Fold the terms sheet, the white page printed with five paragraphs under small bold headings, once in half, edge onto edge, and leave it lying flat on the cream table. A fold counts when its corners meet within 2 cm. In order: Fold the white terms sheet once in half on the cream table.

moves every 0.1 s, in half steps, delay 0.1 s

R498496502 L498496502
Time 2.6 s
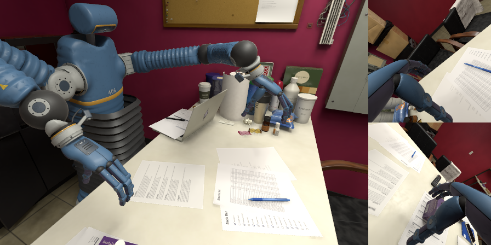C528 R448594338500600500594500465116t515473639i523611642m506611642r489611637e328467354 L571576403500600500406500535116t515527639i523389642m506389642r489388637e532539535

R498492502e502508488 L498492502
R498484502e489516479 L499482504e495486493
R498472502e480518470 L499470504e493470495
R498462502500500498500e478512467 L498460502e491460493
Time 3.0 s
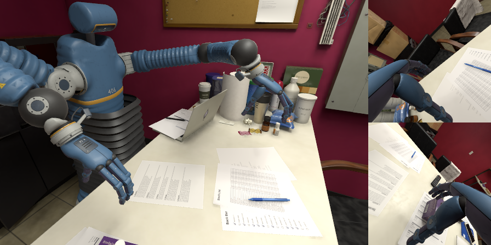C528 R448592338500600500594500465116t515473639i523611642m506611642r489611637e326468353 L571575403500600500406500535116t515527639i523389642m506389642r489388637e532537534

R498454502e480504466 L496452502500500498500e489450491
R498448502e480498468 L497448504e487448494
R499442504e480496472 L499444504e487444492
R501444504e485492476 L500446502e489448489
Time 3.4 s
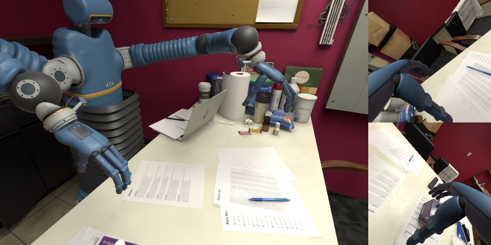C528 R448581338501600500594499465116t515473639i523611642m506611642r489611637e318467348 L571563403501600500406501535116t515527639i523389642m506389642r489388637e529523535

R498452502e491492477 L500452502e489454489
R498456502e493492477 L500458502e491458491
R500458502e495490476 L498458502e491458491
R501456504e495488478 L498456502e491456491
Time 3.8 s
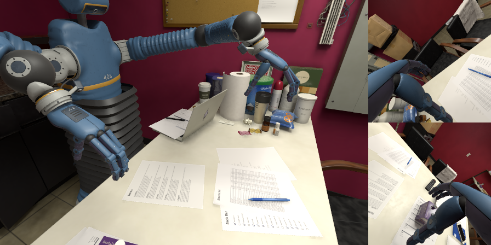C528 R448572338501600500594500465116t515473639i523611642m506611642r489611637e315463344 L571553403501600500406501535116t515527639i523389642m506389642r489388637e527512534

R498458502e496488480 L499458504e491458491
R498458502e496488480 L499458504e493460491
R498456502e496488480 L498458502e493460489
R498452502e496486482 L500454502e493456489
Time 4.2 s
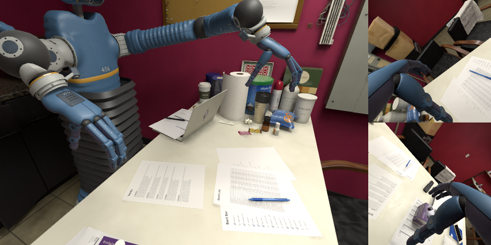C528 R448563337500600500594500465116t515473639i523611642m506611642r489611637e313459342 L571545403501600500406501535116t515527639i523389642m506389642r489388637e525502534

R499454504e498486482 L498456502e493458489
R499456504e498486482 L499456504e493458491
R501454504e498486482 L498456502e493458489
R500454502e498488482 L498454502e493458489
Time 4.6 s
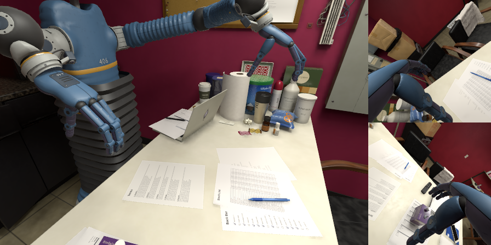C528 R448554338501600500594500465116t515473639i523611642m506611642r489611637e311455339 L571536403501600500406501535116t515527639i523389642m506389642r489388637e524492534

R498458502e500488482 L498460502e495460489
R498456502e498486482 L501456504e495458491
R499454504e498486482 L501454504e495456489
R499452504e498486484 L499452504e495454489
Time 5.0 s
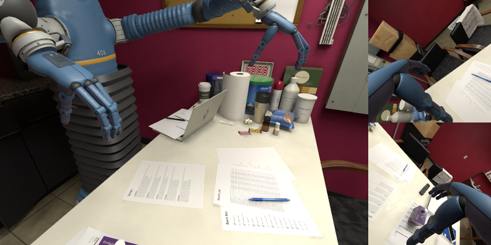C528 R448545337501600500594500465116t515473639i523611642m506611642r489611637e309451337 L571527403501600500406501535116t515527639i523389642m506389642r489388637e523482534

R499456504e500490484 L499458504e495458489
R498456502e498492484 L499458504e497460488
R498460502e500496482 L500460502500500502500e497462488
R498466502e501498480 L500466502e497464488
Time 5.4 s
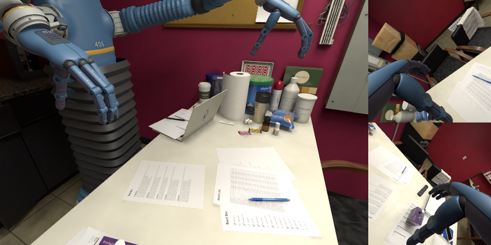C528 R448537338501600500594500465116t515473639i523611642m506611642r489611637e308447335 L571519403500600500406500535116t515527639i523389642m506389642r489388637e522473534

R498476502e502508484 L498478502e497474488
Re502520488
R499496504500500502500 L499498504
hold
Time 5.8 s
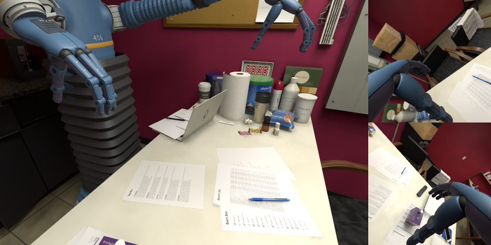C528 R448535337500600501594500465116t515473639i523611642m506611642r489611637e307448333 L571517403500600501406500535116t515527639i523389642m506389642r489388637e522469534

hold
hold
hold
Lt517495501i500507500m500512500r500510501
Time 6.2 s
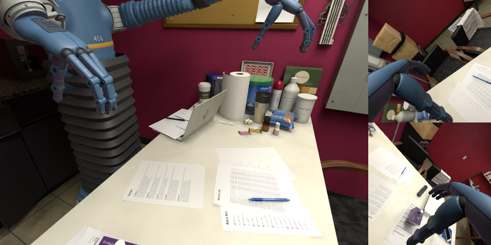C528 R448534338500600501594501465116t515473639i523611642m506611642r489612637e307448333 L572517403500600501406500535116t515527639i523389642m506389642r489388637e522469534

Lt517497500m500516501r500516502
Lt517497500i500507501m501515501r498516502
Lt516496499i500505500m501516499r497516501
L499494504t517485503m499516498r496516500
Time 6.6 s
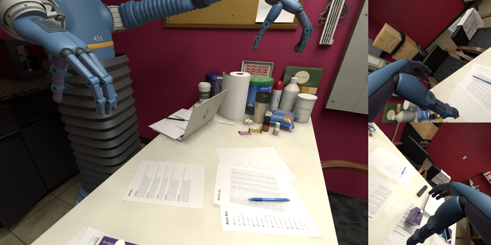C528 R448534337500600501594501465116t515473639i523611642m506611642r489612637e307448333 L571517403500600501406500535104t537522639i523398643m507408643r488408640e522469534

Lt517475503m498515497r497516499
Lt516471502m498515497r499515498
Lt514464499m499514496r501515497
Lt511461497m500514495r502514496
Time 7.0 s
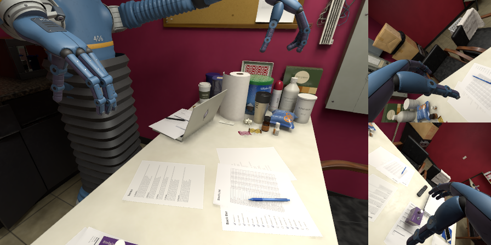C528 R448534337500600501594501465116t515473639i523611642m506611642r489612637e307448333 L572517403500600501406500535060t559490642i523400642m505429639r485428637e522469534

Lt509461493m500514494r502514495
Lt505461490m500513494r502514495
Lt501463487m500512493r502513494
Lt498464484m500512492r502513493
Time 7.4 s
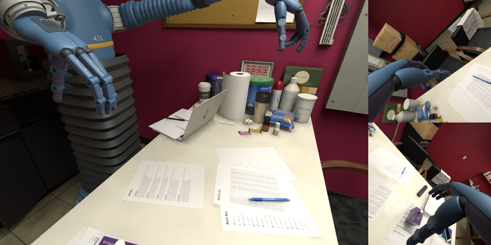C528 R448534337500600501594501465116t515473639i523611642m506611642r489612637e307448333 L572517403500600501406500535001t568439631i523400642m505446630r488447631e522469534

Lt494466482m500511492r501512493
Lt492471483m500511491r501512492
L497492506t496482488m500510491r501511491
Lt500491492m501509491r502510491
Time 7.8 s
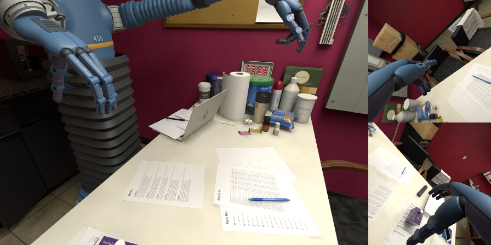C528 R448534337500600501594501465116t515473639i523611642m506611642r489612637e307448333 L571516403500600501406500535000t562403612i523400642m504459621r489461622e522469534

Lt501495494m501508490r501510490
Lt501496494m500508490r501509490
Lt502497495m500507490r501508490
Lt503498496m500506490r501507489
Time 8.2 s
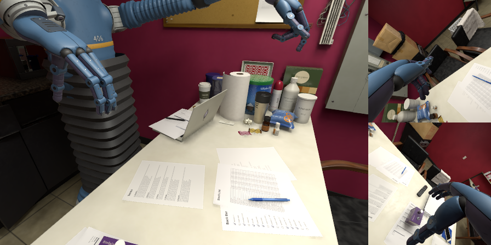C528 R448534337500600501594501465116t515473639i523611642m506611642r489612637e307448333 L571516403500600501406500535000t563395603i523400642m505471606r491475607e522469534

Lt503498496m500506489r501507489
Re501528490 Lt503498496m500505489r501506489
Re496548484 Lt503498496m500504489r501505489
Re494556483 Lt503498496m500503490r500504490
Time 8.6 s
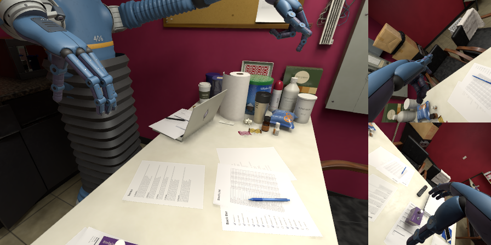C528 R448534338500600501594501465116t515473639i523611642m506611642r489611637e307450332 L571516403500600500406500535000t567393598i523400642m505477594r492482595e522469534

Re498552484 Lt503498496m500501492r500502492
R499496504e498546486 L496494502t502498495m500499494r500500494
R503496508498496500500e502534488 L494496503500500502500t502498495m500498496r500499495
R508496513498490500500e511526489 L490496501501498504500t502498495m500497496r500498496
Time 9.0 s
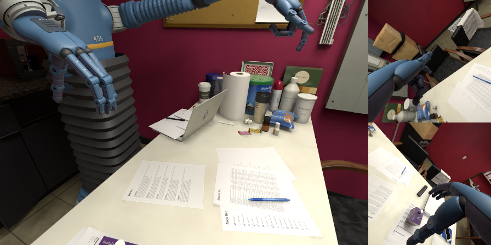C528 R448534338500600500594500466116t515473639i523611642m506611642r489612637e305460329 L571516403499600501406499535000t571390592i523400642m505478583r493484583e522469534

R515496520500482500500e512534484 L484498498501498508500t502498495m500497496r500498496
R517500526500476500500 L477500493502498512500t502497495m500497496r500498496
R522504528500472498500 L473504491504496514500t501497496r500498496
R524508531500470498500 L468508490504496516500t501497496r499498496
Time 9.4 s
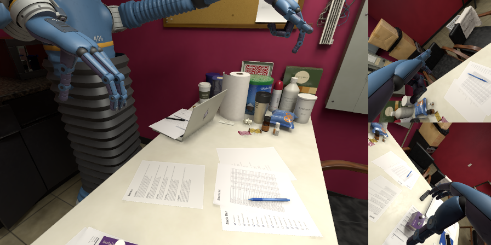C528 R452535342500600500598500481116t515473639i523611642m506611642r489612637e308467326 L566517402492600502406491533000t574387585i523400642m505474578r493481578e522469531

R526510533500468500500 L466512490504496516500r499498496
R527512535502468500500 L468516490504496516500r500497496
R527518535502468500500 L469520492504496516500r500497497
R526520533500468498500 L469524492504496516500r500498498
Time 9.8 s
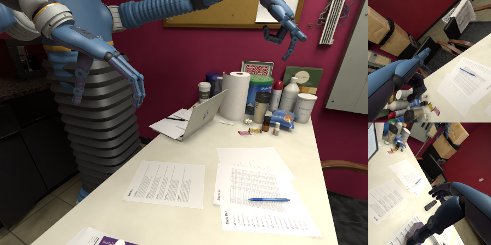C528 R457538348500600501600500502116t515473639i523611642m506611642r489612637e313481322 L560520399482598504407481530000t574385583i523400642m505474577r492478573e521471528

R526524533500466500500 L469528492502496516500
R526526533500466500500 L466532490502496518500
R527530535500468500500 L469536492504496518500
R527532535500468498500 L468538490504498516500
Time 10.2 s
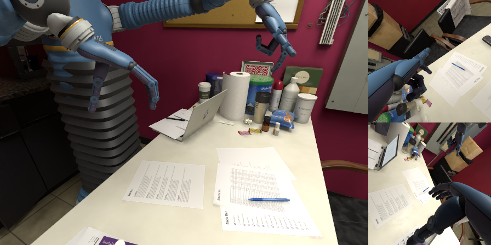C528 R463544354500600501597500526116t515473639i523611642m506611642r489612637e323512320 L553527397470595506409469527000t574385583i523400642m505474577r492477572e521475524

R527536535500468498500 L469542492504498516500
R527540535500468500500 L467548492504496516500
R526544533500468500500 L466552490504496516500
R526548533500468500500 L466558490504496516500
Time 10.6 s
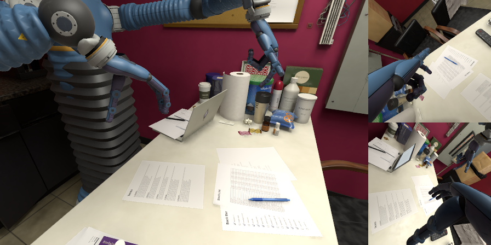C528 R470554362501600501586499550116t515473639i523611642m506611642r489612637e336532322 L545539394457590509413457523000t574385583i523400642m505474577r492477572e520484518

R526552533500468500500 L468560490504496516500
R526554533500468500500 L469564492504496516500
R526556533500468498500 L469566492502496516500
R526560533500468498500 L466570490502496516500
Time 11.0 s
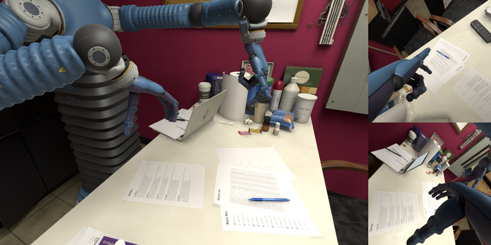C528 R476566368501600501572499569116t515473639i523611642m506611642r489612637e346544325 L538553391447584510418446519000t574385583i523400642m505474577r492477572e519493514

R525566535500468500500 L466574490504496516500
R527568535500468500500 L469580492504496516500
R526570533500468500500 L469584492504496516500
R526574533500468500500 L466586490504496516500
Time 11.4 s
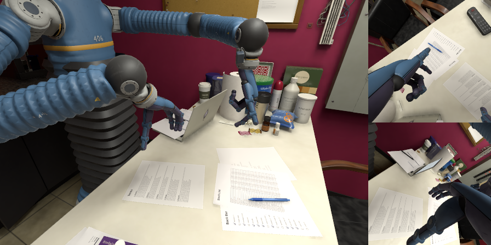C528 R481579374500600502556498583116t515473639i523611642m506611642r489612637e353552329 L532567389438578510424437516000t574385583i523400642m505474577r492477572e517501510

R526578533500468498500 L468590490504496516500
R526580533500468498500 L466594490502496516500
R526584531500468500500 L467600492502496516500
R526584531500470500500 L469598492504496514500
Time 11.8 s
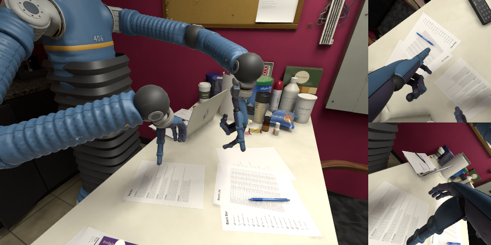C528 R488599381500600502532498595116t515473639i523611642m506611642r489612637e365564336 L524590387428568511432427512000t574385583i523400642m505474577r492477572e512518504

R522576529500472498500 L471590492503496512500
R517562524500478498500 L477574495501498510500
R512542517500484500500 L484552498501498508500
R505524511498490500500 L490528501
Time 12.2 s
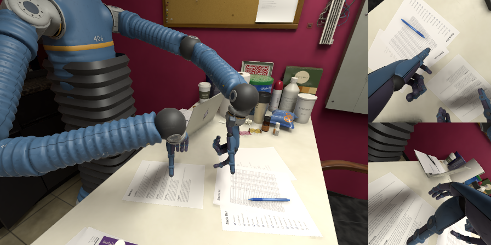C528 R492614385500600503516497599116t515473639i523611642m506611642r489612637e372570342 L519606385422562511439422509000t574385583i523400642m505474577r492477572e506528498

R503508508 L494508501
L496500502
hold
hold
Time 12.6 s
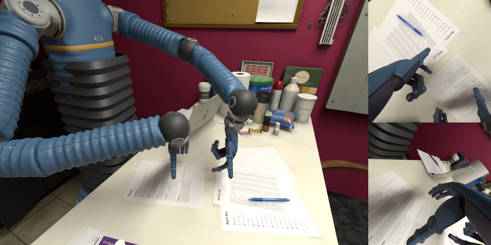C528 R492615386500600502514498599116t515473639i523611642m506611642r489612637e373571342 L518608384422562510439422508000t574385583i523400642m505474577r492477572e505529497

hold
hold
hold
R497492504
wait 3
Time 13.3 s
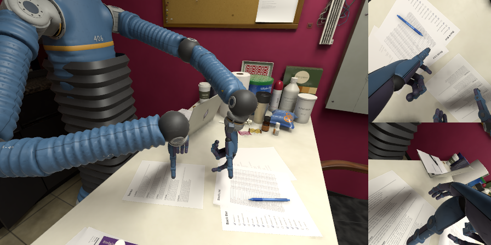C528 R492615386500600502514498599116t515473639i523611642m506611642r489612637e373571342 L518608384422562510439422508000t574385583i523400642m505474577r492477572e505529497

R500506498t500502501i500498500m500498500r500498500 L496500502
R501518494t500504502i500495500m500495500r500495500 L496506499
R501534490i500495500m500495500r500495500 L493514495
R500542488500498500500t500501500i500499500m500499500r500496500 L491518493
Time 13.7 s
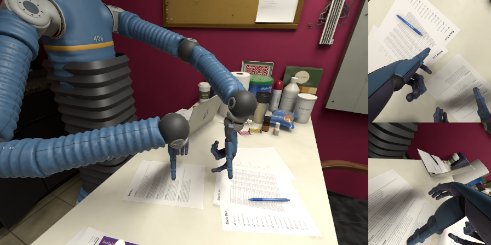C528 R492618385500600502514498599116t515476640i523607642m506608642r490608637e373572343 L518609384422562510439422508000t574385583i523400642m505474577r492477572e504530496

R500546488t500506502i500496500m500498500 L489524493
R503544490t500501501i500499500 L487524492
R501536494i500499500 L489524491500500502500
R500526500 L491522493
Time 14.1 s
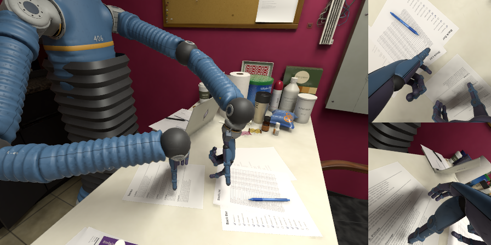C528 R493628382500600502513498599111t515479641i523604642m506605642r490606637e373574345 L516615382422562511439421508000t574385583i523400642m505474577r492477572e500533492

R498518502 L491516495
R499514504 L492508497
L496502501
hold
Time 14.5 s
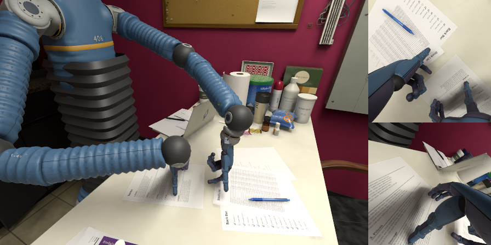C528 R493632382500600502513498599112t515478640i523605642m506605642r490605637e373575346 L515618380421561511440421508000t574385583i523400642m505474577r492477572e498535490

hold
Rt500502501
hold
hold
hold
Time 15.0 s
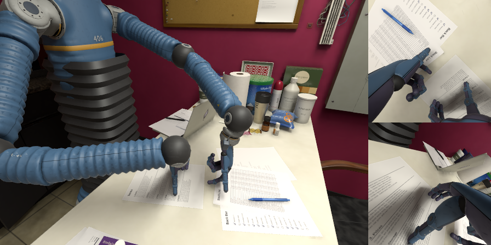C528 R493632382500600502513498599113t515477640i523605642m506605642r490605637e373575346 L515619380422561511439421508000t574385583i523400642m505474577r492477572e498535490

Rt499502500m499501501
Rt500506502i500489501m500486501r500487501
hold
Rt500506502i500490500r500489500
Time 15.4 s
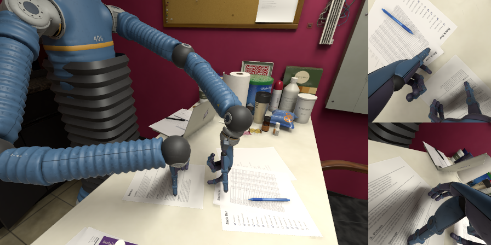C528 R493632382501600502513498599107t515477640i523600643m506600642r490598638e373575346 L515619380422561511439421508000t574385583i523400642m505474577r492477572e498535490

Ri500494499m500494500
hold
hold
hold
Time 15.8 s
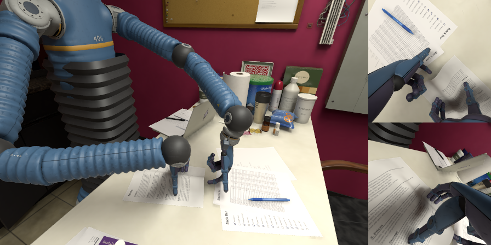C528 R493632382501600502513498599098t515478640i523592642m506592642r490592638e373575346 L515619380422561511439421508000t574385583i523400642m505474577r492477572e498535490

hold
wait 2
L488500503
L476502503
L464502505
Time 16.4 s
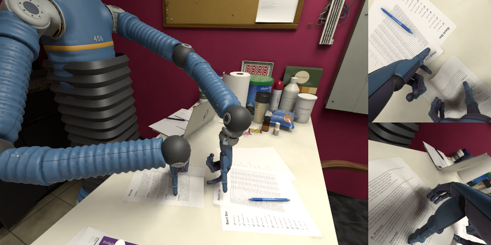C528 R493632382501600502513498599098t515478640i523592642m506592642r490592638e373575346 L513619380422561511439421508000t574385583i523400642m505474577r492477572e498535490

L459500507
L459500507
L465498506
L478498505
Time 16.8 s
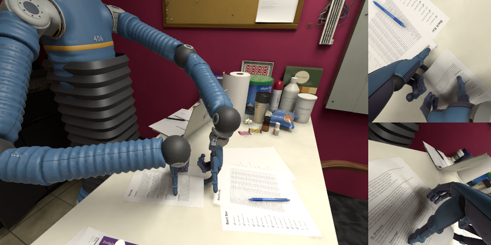C528 R493632382501600502513498599098t515478640i523592642m506592642r490592638e373575346 L505620381422561511439421508000t574385583i523400642m505474577r492477572e500536494

hold
L496496502
hold
hold
Ri500510500m500515500r500514499
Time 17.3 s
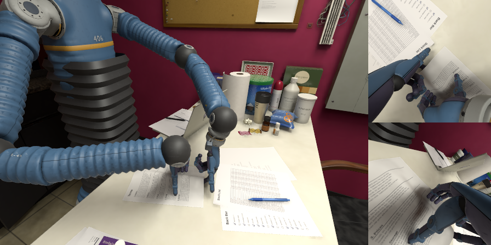C528 R493632382501600502513498599098t515478640i523592642m506592642r490592638e373575346 L503620381422561511439421508000t574385583i523400642m505474577r492477572e501537495

hold
Ri500509500r500512499
R498504502i500506500m500506500r500506500
Ri500506500
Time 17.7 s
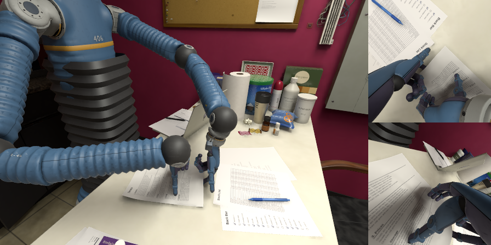C528 R493632382500600502513498599110t515479641i523602642m506605641r490606637e373575346 L503620381422561511439421508000t574385583i523400642m505474577r492477572e501537495

hold
hold
hold
hold
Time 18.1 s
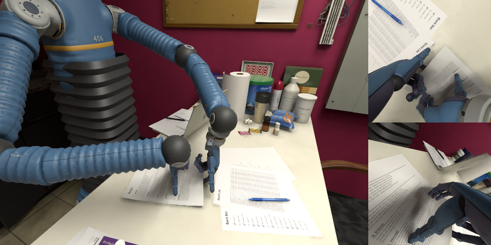C528 R493632382500600501513499599112t515479641i523607642m506606641r489608637e373575346 L503620381422561511439421508000t574385583i523400642m505474577r492477572e501537495

hold
L497490508500498498500
L496482515
L492478515499500496500
L487478512
